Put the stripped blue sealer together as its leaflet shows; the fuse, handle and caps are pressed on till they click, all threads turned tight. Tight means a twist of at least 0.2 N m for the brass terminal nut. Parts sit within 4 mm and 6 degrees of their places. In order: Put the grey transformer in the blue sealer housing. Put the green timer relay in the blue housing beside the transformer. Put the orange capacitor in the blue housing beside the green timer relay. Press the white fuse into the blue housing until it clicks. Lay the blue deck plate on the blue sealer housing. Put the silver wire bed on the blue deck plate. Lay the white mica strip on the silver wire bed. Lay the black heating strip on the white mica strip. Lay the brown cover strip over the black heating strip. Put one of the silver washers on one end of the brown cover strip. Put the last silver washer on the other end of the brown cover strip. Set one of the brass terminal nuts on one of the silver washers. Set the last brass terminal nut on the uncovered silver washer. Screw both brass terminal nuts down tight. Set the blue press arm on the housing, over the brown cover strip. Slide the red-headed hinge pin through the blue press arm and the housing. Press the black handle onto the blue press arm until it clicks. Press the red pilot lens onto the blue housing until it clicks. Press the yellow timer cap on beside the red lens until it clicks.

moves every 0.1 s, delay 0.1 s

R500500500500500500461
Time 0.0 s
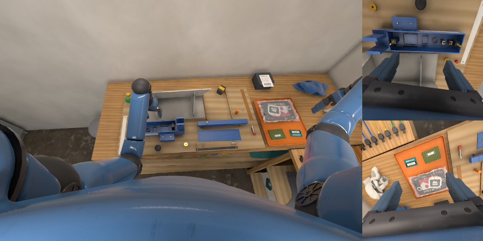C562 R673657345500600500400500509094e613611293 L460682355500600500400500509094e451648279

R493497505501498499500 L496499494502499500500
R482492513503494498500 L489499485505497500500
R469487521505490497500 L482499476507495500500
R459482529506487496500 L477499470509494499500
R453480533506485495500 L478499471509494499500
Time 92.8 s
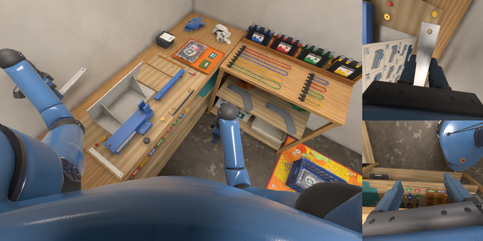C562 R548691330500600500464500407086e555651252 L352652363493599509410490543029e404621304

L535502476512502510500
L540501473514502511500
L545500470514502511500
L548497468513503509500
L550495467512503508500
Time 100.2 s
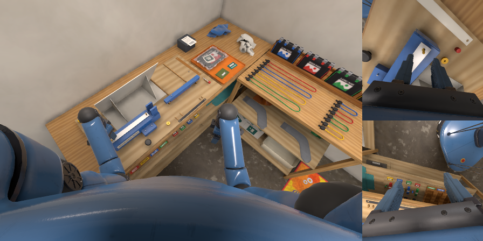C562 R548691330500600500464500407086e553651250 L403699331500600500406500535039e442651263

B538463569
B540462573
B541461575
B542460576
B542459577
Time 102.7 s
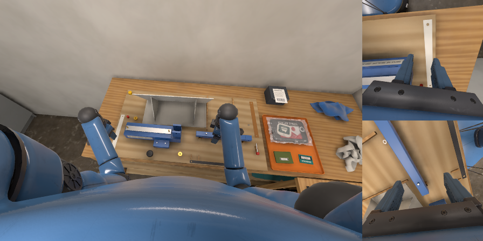C562 R548691330500600500464500407086e555651252 L403699331500600500406500534039e443651262

L491524494500487500500
L490527494500486500500
L492524495500488500500
L495517497500491500500
L498508499500495500500
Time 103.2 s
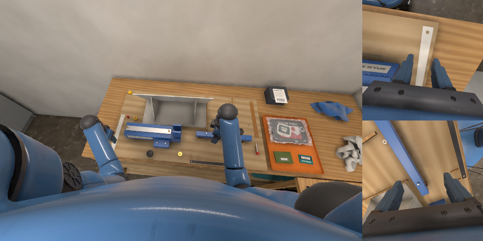C562 R548691330500600500464500407086e555651253 L399712328500600500401500512039e443651262

hold
hold
hold
hold
hold
L499500499
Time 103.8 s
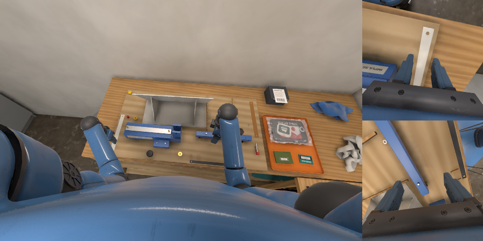C562 R548691330500600500464500407086e555651253 L399713328500600500400500509039e443651262

hold
hold
hold
L500508499
L499516499
L499520499
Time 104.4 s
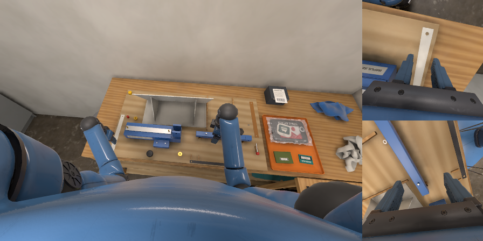C562 R548691330500600500464500407086e555651253 L398715328500600500400500510039e443651262

L499519500
L500517500
L500513500
L500507499
hold
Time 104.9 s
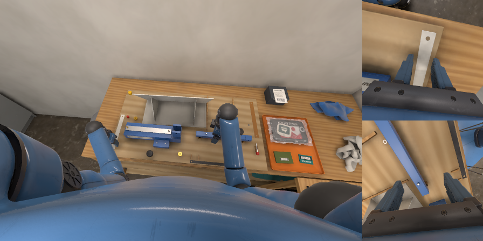C562 R548691330500600500464500407086e555651253 L398724328500600500400500510039e442651263

hold
L500502500500500500461
hold
hold
hold
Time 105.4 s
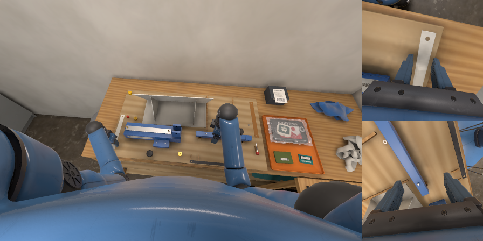C562 R548691330500600500464500407086e555651253 L398724328500600500400500510039e442651263

hold
hold
hold
hold
L499490500
L500476500501501501500
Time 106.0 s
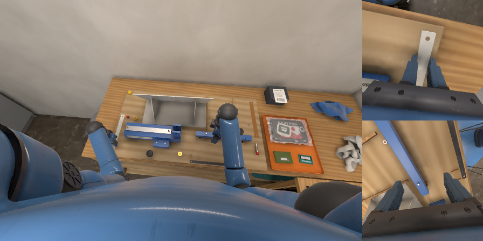C562 R548691330500600500464500407086e555651253 L398724328500600500400500509024e442651263

L504463499505506503500
L509455497508513505500
L515452493508522506500
L521454491506529506500
L523458492504532506500
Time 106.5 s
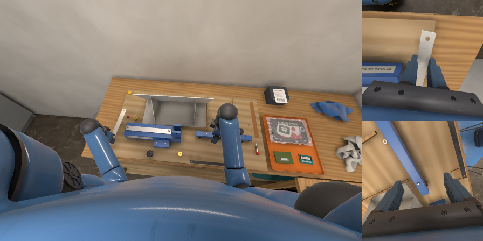C562 R548691330500600500464500407086e555651253 L401704326494599510404491528024e448651253

L523463495502532506500
L524472500500531505500
L524481505499531504500
L525492511497532504500
L526502516495532503500
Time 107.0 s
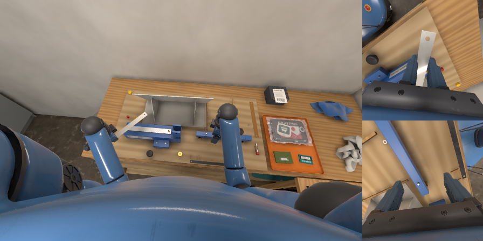C562 R548691330500600500464500407086e555651253 L414687325493598518438481576024e452651245

L527511522493531502500
L526517526492530500500
L525519526492529499500
L522519523493526499500
L515517515494517499500
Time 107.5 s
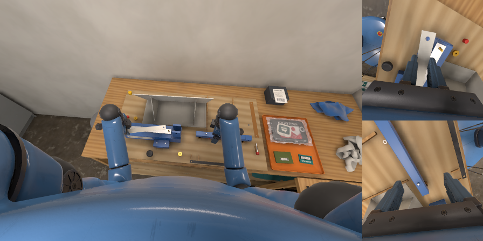C562 R548691330500600500464500407086e555651253 L429693337497600507493492599024e448651256

L508515506495508498500
L503509501
hold
L500499499500500500500
hold
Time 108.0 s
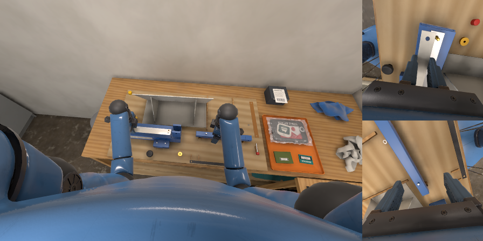C562 R548691330500600500464500407086e555651253 L433699341500600500510500600024e447651263

L500500501
L501500508
L502500515
L501499513
L500500507
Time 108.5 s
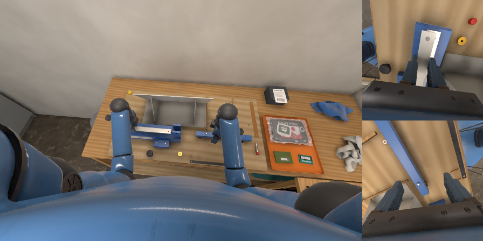C562 R548691330500600500464500407086e555651253 L434699344500600500510500600024e446651266

L500501503
L500502500
L500503499
L500504500500499500500
L500503500500500500500
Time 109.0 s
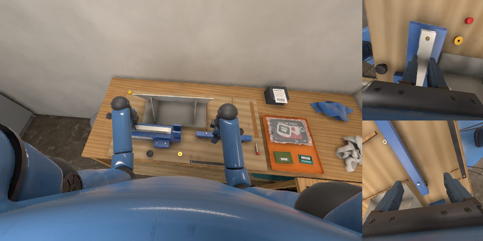C562 R548691330500600500464500407086e555651253 L434700346500600500510500600024e446650268

L500503500500502500500
L500506499500501500500
L500510499
L500511500
L500510500500500500500
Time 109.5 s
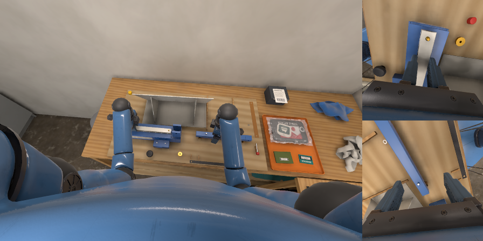C562 R548691330500600500464500407086e555651253 L434704346500600500510500600024e446650267

L500506500
hold
hold
L500502500500500500510
L500502500500500500507
hold
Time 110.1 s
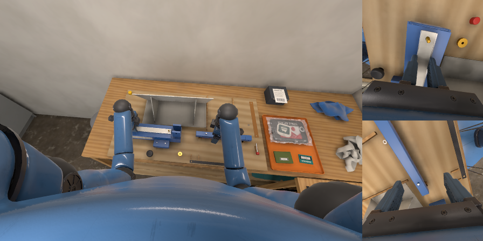C562 R548691330500600500464500407086e555651253 L434706346500600500510500600024e446650268

hold
L500502499
hold
hold
hold
R506500488500497500460 L500485500
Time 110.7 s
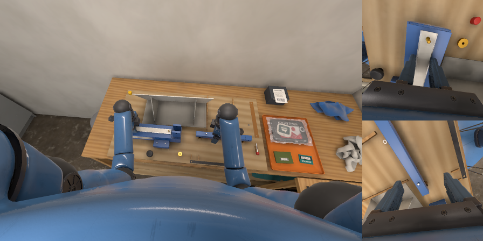C562 R548691330500600500464500407086e555651253 L434707346500600500510500600031e446650267

R513500476500494500460 L499472500
R519504464500492500460 L493469498500498500500
R522509457500490500500 L484475494500495500500
R523518455500489500460 L468490490500490500500
R523527457500490500467 L452504486500485500500
